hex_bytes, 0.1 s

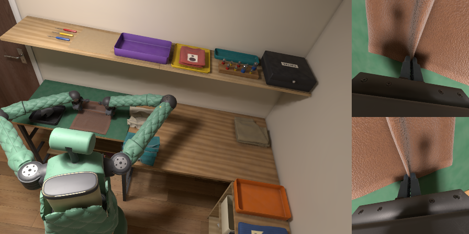R -337 1516 1364, 3 96 28, 10 -28 95, 4. L -601 1516 1391, 3 96 28, -9 28 -96, 4. Base. Camera 1547, 11 73 68, 99 -15 0

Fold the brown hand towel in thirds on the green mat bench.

7F97DF7FC7D080F805FD07FE81D7FB83880C7FDFAF800800800
